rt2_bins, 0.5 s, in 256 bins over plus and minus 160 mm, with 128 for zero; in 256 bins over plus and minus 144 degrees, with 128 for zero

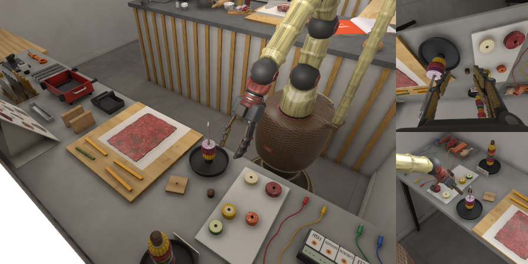R 585 88 134, 48 4 -88, -9 100 -1, 61. Base. Camera 1024 493 759, -43 -59 -68, -78 62 -4

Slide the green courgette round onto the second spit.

0 204 189 115 128 127 134 137 128 128 128
